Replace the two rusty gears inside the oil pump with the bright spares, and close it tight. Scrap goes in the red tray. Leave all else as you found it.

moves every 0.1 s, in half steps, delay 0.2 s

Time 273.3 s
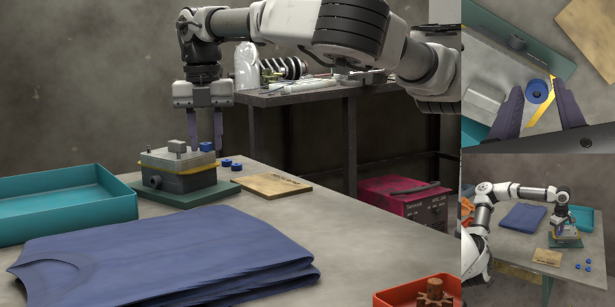C513 R487559530500600500600500506034e542503458

R499500502502388501500e497510498
R500500500500388500500e499504497
R500502500501388498500e497504501
R500500500501388498500e498504499
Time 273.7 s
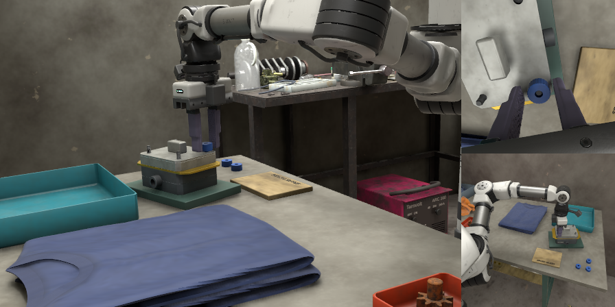C513 R487559530500600500563500578034e542502458

R500498500500388500500
R500498500500388500500e503496499
R500500500500386500500e501504498
R500502500500412500500
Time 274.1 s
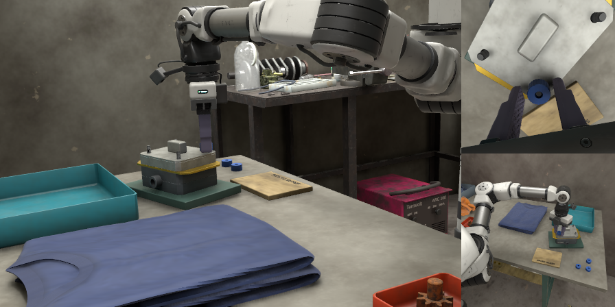C513 R487559530500600500484500599034e542502458

R500500500500458500500
hold
hold
R500500500500500500466
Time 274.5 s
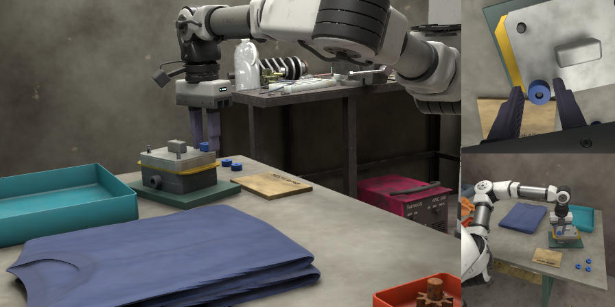C513 R487559530500600500431500572034e542501458

hold
hold
hold
hold
hold
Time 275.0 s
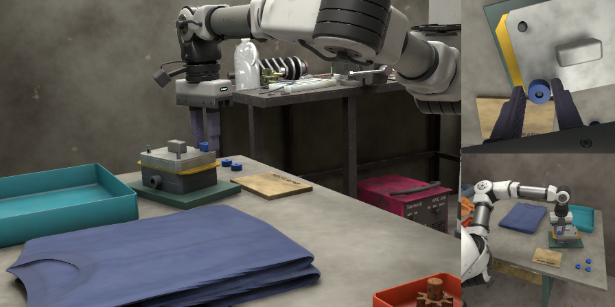C513 R487559530500600500431500572025e542501458

R501500498500524500500
R501500498498570499500
R501500498498602499500
R501500498500612500500
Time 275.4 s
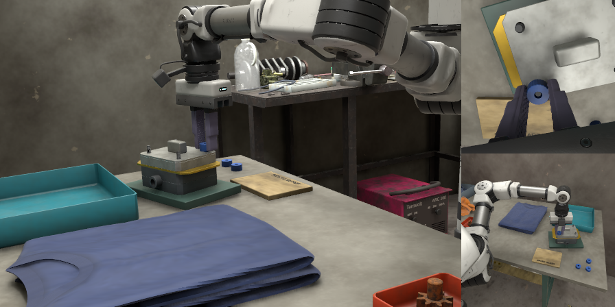C513 R487559530500600500435500576023e542502458

R501500498499612502500
R502500497499612502500
R502500497497612501500
R502500497497612501500e489534498
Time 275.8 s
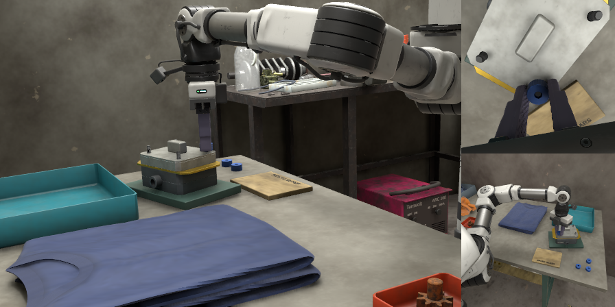C513 R487559530500600500509500600023e540508457

R502500497498612499500
R502500497497612501500e496516500
R502500497497612501500e503494499
R502500497497612501500
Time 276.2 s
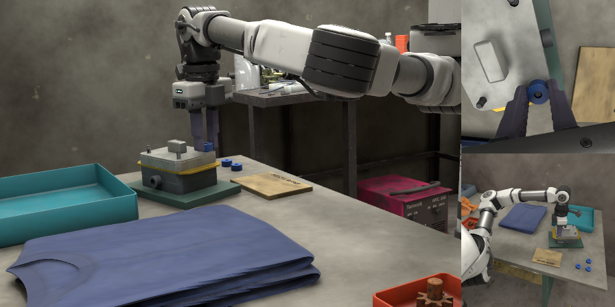C513 R487559530500600501580500561023e538515457

R502500497497612501500e497508501
R502500497497612501500e503490499
R502500497499612502500
R502500497499612502500
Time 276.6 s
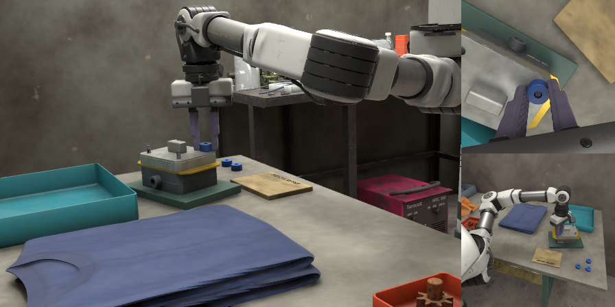C513 R487559530500600501598500482023e538517457

R502500497497612501500e503492499
R502500497499612502500e507480500
R502500497499612502500
R502500497497612501500e497508501
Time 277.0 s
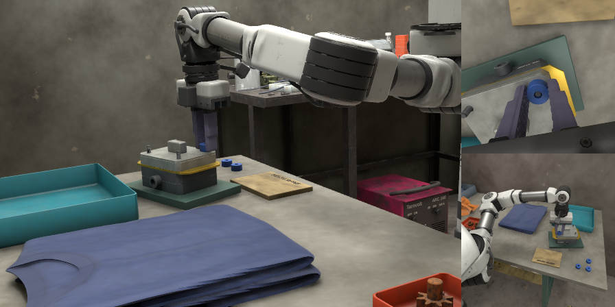C513 R487559530500600501553500415023e538516457

R502500497497588501511e506484499
R502500497497544501500
hold
hold
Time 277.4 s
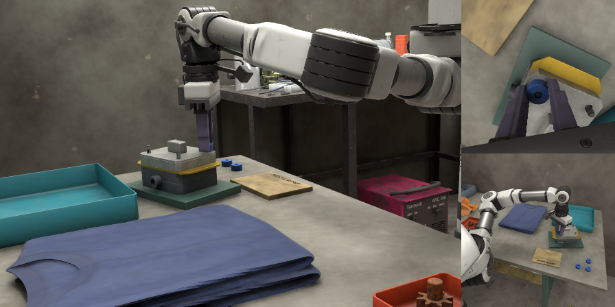C513 R487559530500600501479501402023e538515457

hold
R500500500500500500500
hold
hold
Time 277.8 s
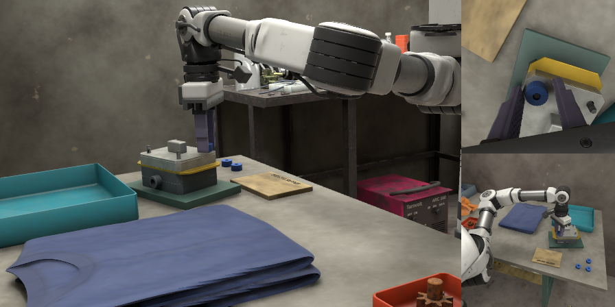C513 R487559530500600500474500403034e538514457

hold
R500500500500454500500
R500500500500406500500
R500500500501388498500
R500500500501388498500
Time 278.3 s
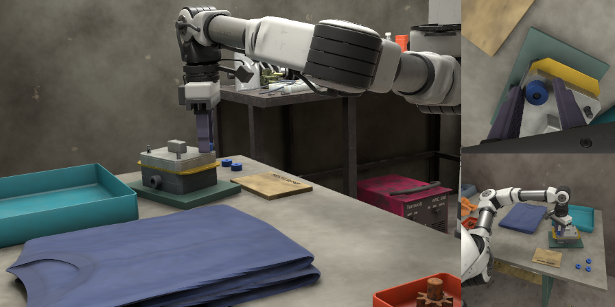C513 R487559530500600500497500400034e539513457

R500500500500388500500
R500500500502388501500
R500500500502388501500
R500500500501388498500e503486502
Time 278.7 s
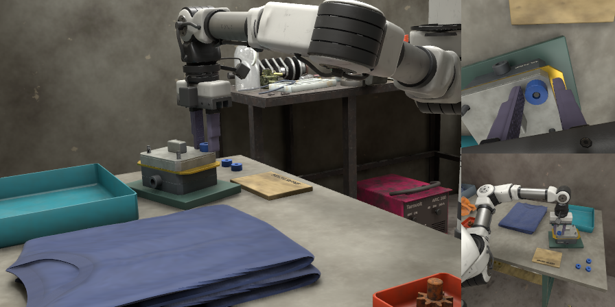C513 R487559530500600500572500430034e540507457

R500500500501388498500e502494501
R499500502502388501500e500502500
R500500500500388500500e499506497
R500498500500388500500e500498500
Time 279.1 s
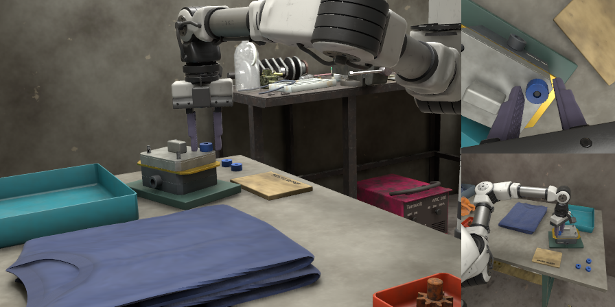C513 R487560530500600500600500507034e542503458

R500500500500388500500e498504499
R500500500502388501500
R500500500503388499500e503498499
R500500500501388498500e500500500
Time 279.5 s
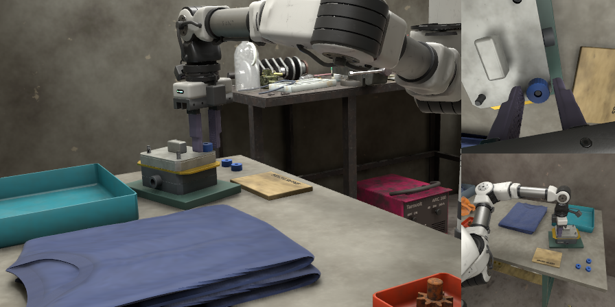C513 R487560530500600500562500578034e541503458

R500500500501388498500e499498502
R500500500500388500500e498504499
R500500500500388500500
R500500500500388500500e498506499
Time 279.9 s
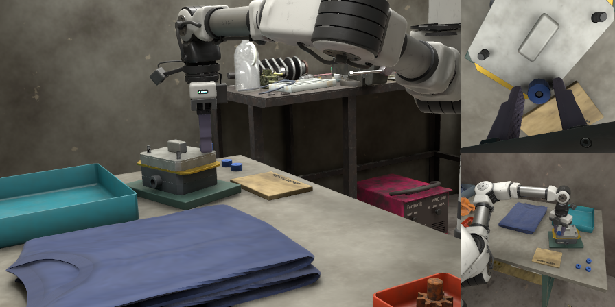C513 R487559530500600500484500599034e542502458

R500500500500388500500e498504499
R500502500501396498500
R500500500500434500500
R500498500500476500500
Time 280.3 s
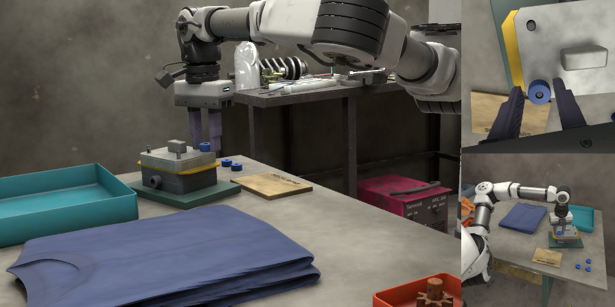C513 R487560530500600500417500555034e542503458

R500500500500496500500
R500500500500500500466
hold
hold
hold
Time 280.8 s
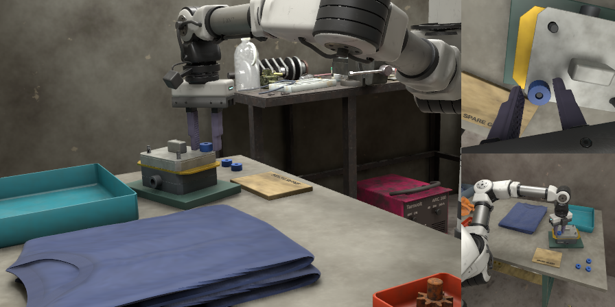C513 R487559530500600500407500538034e542500458

hold
hold
R503500499500508500500
R503500499500546500500
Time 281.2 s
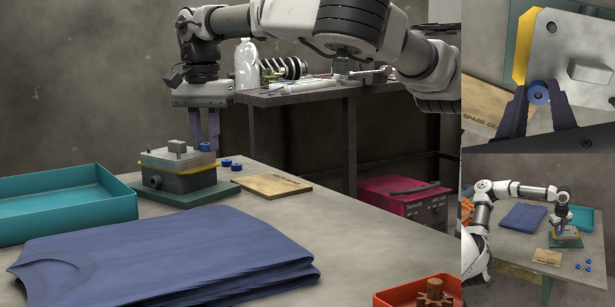C513 R487559530500600500407500538023e542500458

R503500499500588500500
R503500499500608500500
R503500499499614502500e490540494
R503500499499614502500
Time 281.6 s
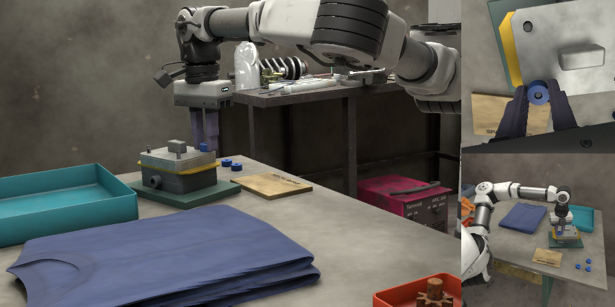C513 R487559530500600500431500573023e541503458

R504500498498614499500
R504500498498614499500
R504500498498614499500
R502500497497614501500
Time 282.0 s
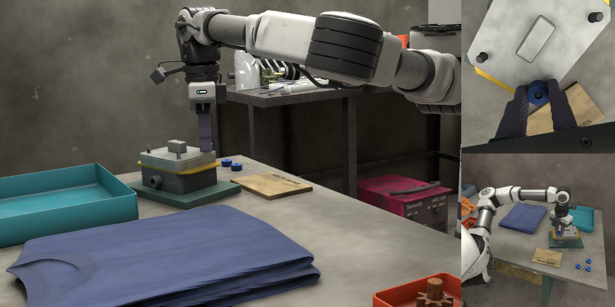C513 R487559530500600500508500600023e539510457

R502500497497614501500
R502500497497614501500e501500498
R502500497497612501500
R502500497497612501500
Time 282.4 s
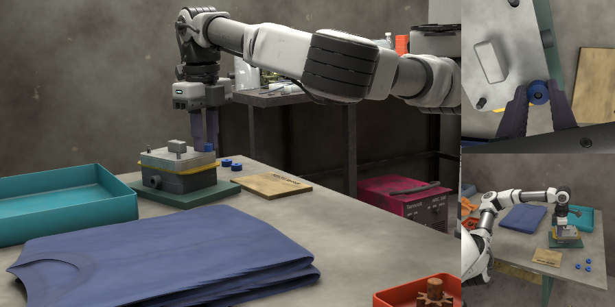C513 R487560531500600501579500561023e538516457

R502500497497614501500e503492499
R502500497497614501500
R500500496497614501500e501502498
R500500496499614502500e503496499
